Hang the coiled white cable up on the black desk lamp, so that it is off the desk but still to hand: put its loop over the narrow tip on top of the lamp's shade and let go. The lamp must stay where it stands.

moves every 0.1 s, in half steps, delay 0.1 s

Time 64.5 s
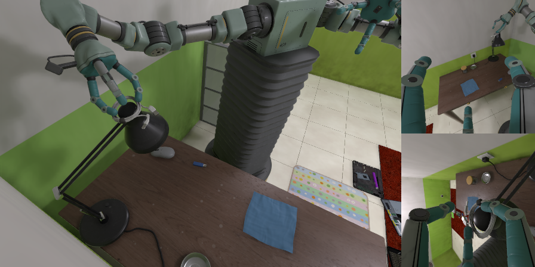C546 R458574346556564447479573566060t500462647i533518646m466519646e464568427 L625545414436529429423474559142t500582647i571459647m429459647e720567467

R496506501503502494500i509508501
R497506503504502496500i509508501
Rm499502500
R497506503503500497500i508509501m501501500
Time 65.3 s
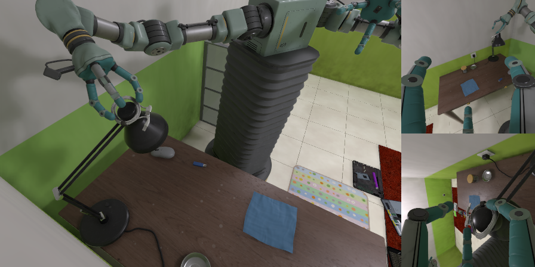C546 R458575346559563449482572567069t500461647i540524647m463519647e464566426 L625545414436529429423474559142t500582647i571459647m429459647e720566467

Ri497500501m504502500
Ri496499500m505502500
Ri495499500
Ri494498499
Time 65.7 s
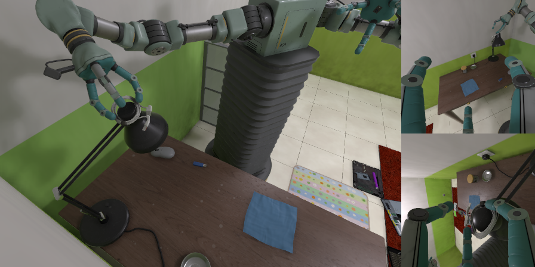C546 R458575346559563449482572567067t500461647i539523647m464519647e464566426 L625545414436529429423474559142t500582647i571459647m429459647e720566467

R499498504i494498499m506503499
R497494506501504501500
R493488504503510503500i496499499m506503499
R489484506508518506500m506503499
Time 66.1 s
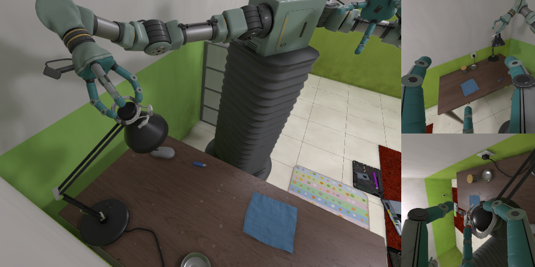C546 R458575346558563449483571568063t500461647i534520647m465520647e464566426 L625545414436529429423474559142t500582647i571459647m429459647e720566467

R483482506511526509500i497500500m507502499
R480488508516532510500i500500501
R479492507518536510500i502500500m500499500
R480498506518538510500i502500500m497498501
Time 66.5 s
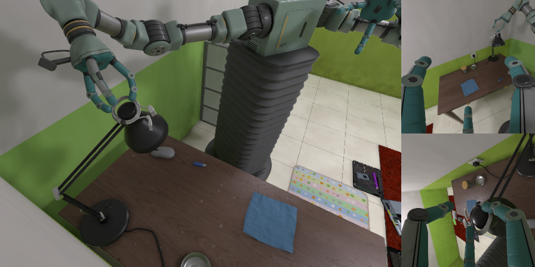C546 R454573346546570445491565576060t500461647i532520647m471522646e464567427 L625545414436529429423474559142t500582647i571459647m429459647e720566467

R480498506518538510500m496498501
R482498507518538510500
R482498507520538509500
R483500508520538509500
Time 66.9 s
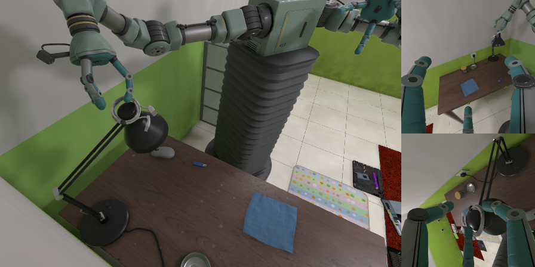C546 R450574347528579445507555583061t500461647i533520646m467520647e463568428 L625545414436529429423474559142t500582647i571459647m429459647e720567467

R484504510520538509500m499500500
R487504513518536507500
R490504513516530504500
R491502511511522503500
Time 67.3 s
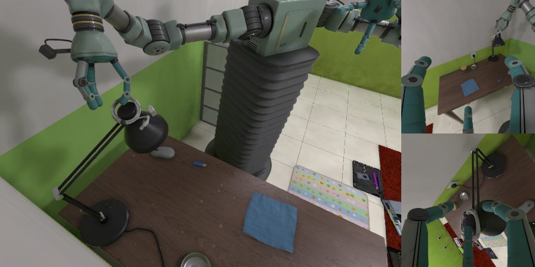C546 R446575348512586451525545586062t500461647i533520646m466520647e463567428 L625545414436529429423474559142t500582647i571459647m429459647e720566467

R493502513506512503500
R494502514503506503500
R494504517
R494502517
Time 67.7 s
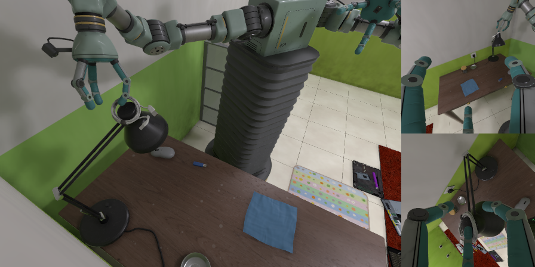C546 R445576350506588454531542585062t500461647i533520646m466519647e463567428 L625545414436529429423474559142t500582647i571459647m429459647e720566467

R493502518
R493500518
R493498518m502501500
hold
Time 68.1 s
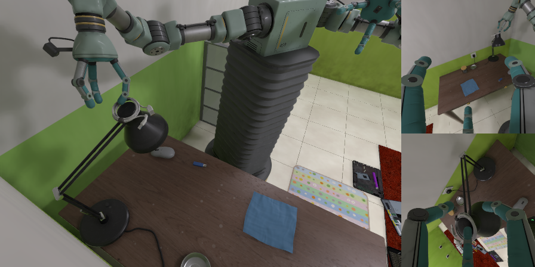C546 R443577352506588454531542585062t500461647i533520646m465520647e462568430 L625545414436529429423474559142t500582647i571459647m429459647e720566467

hold
R501496504
R501496504
hold
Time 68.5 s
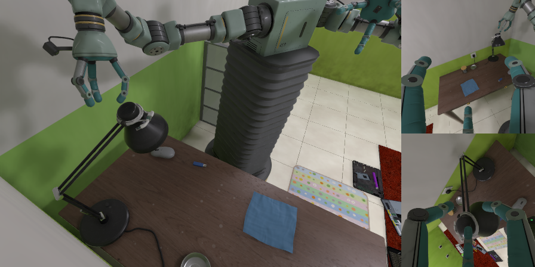C546 R443577353506588454531542585062t500461647i533520646m466520647e462568431 L625545414436529429423474559142t500582647i571459647m429459647e720566467

hold
hold
hold
hold
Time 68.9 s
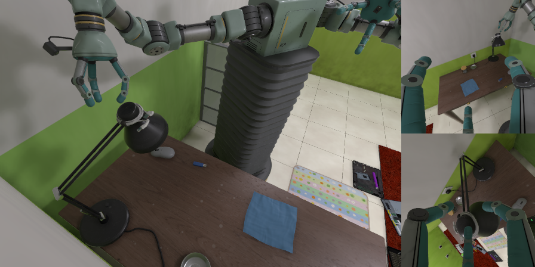C546 R443577353506588454531542585062t500461647i533520646m466520647e462568431 L625545414436529429423474559142t500582647i571459647m429459647e720567467

hold
R500486506496498499500t500497500i503501500m497501500
R499476510492496497500t500496500i504502500m496502500
R496466513486492494500t500495500i505503500m495503500
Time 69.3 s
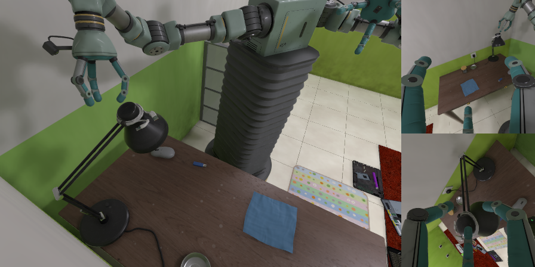C546 R443576353507588453531543585064t500460647i534520646m465520647e462568431 L625545414436529429423474559142t500582647i571459647m429459647e720566467

R496462516484492493500i503502500m497502500
R500452517480488491500t500495500i505503500m495503500
R507444516477486491500
R518432516473484490500t500494500i506503500m495503500
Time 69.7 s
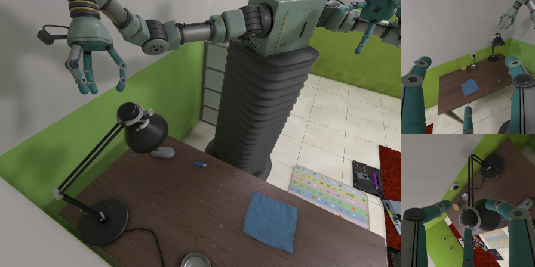C546 R442569355514582444528551582076t500454647i539523646m460523647e462568432 L625545414436529429423474559142t500582647i571459647m429459647e720566467

R527424513469482489500t500496500i503502500
R531422514468482490500t500494500i505503500m495503500
R530428513470482490500t500496500i503502500
R525444511477486491500t500494500i506503500m494503500
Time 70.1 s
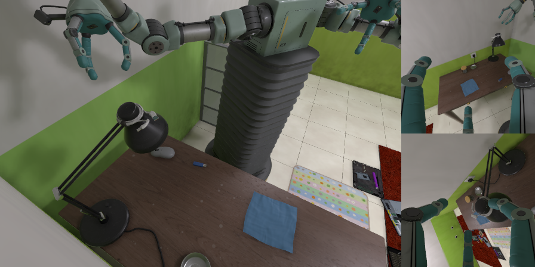C546 R447556357526569432523564574087t500448647i544526646m455526647e462568432 L625545414436529429423474559142t500582647i571459647m429459647e720567467

R517458509482490493500i504502500m496502500
R510476507
hold
R501496504
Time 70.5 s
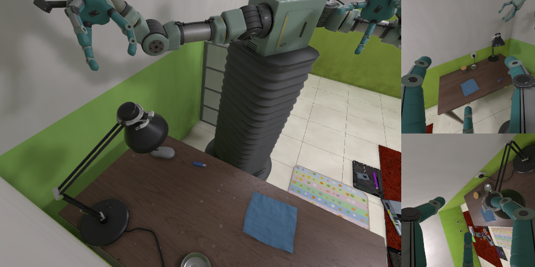C546 R450549358532561427521570568097t500443647i549528646m451528647e462568431 L625545414436529429423474559142t500582647i571459647m429459647e720567467

hold
hold
hold
hold
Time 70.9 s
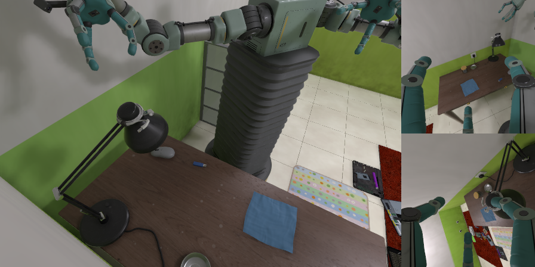C546 R450549358532561427521570568097t500443647i549528646m451528647e462568431 L625545414436529429423474559142t500582647i571459647m429459647e720567467

hold
hold
hold
hold
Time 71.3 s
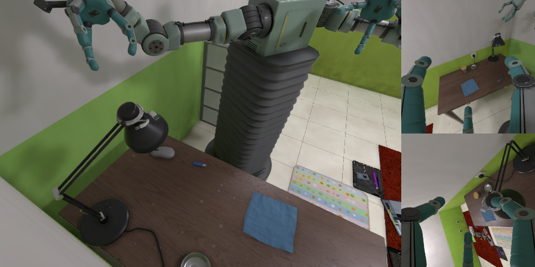C546 R450549358532561427522570568097t500443647i549528646m451528647e462568431 L625545414436529429423474559142t500582647i571459647m429459647e720567467

hold
hold
hold
hold
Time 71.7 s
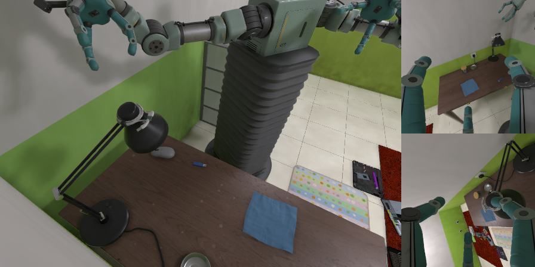C546 R450549358532561427522570568097t500443647i549528646m451528647e462568431 L625545414436529429423474559142t500582647i571459647m429459647e720567467

hold
hold
hold
hold
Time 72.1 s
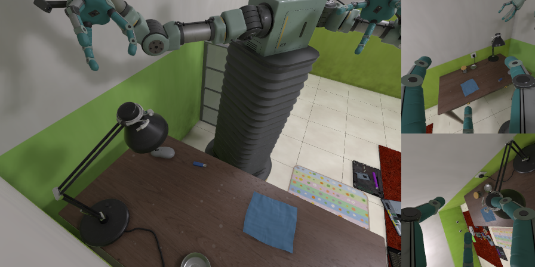C546 R450549358532561427522570568097t500443647i549528646m451528647e462568431 L625545414436529429423474559142t500582647i571459647m429459647e720567467

hold
hold
hold
hold
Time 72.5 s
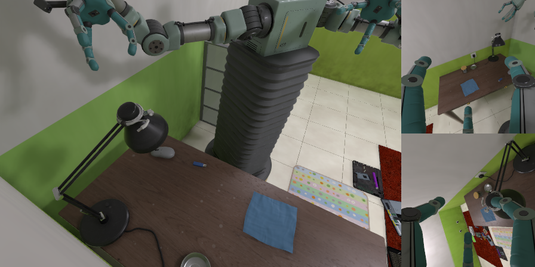C546 R450549358532561427522570568097t500443647i549528646m451528647e462568431 L625545414436529429423474559142t500582647i571459647m429459647e720567467

done
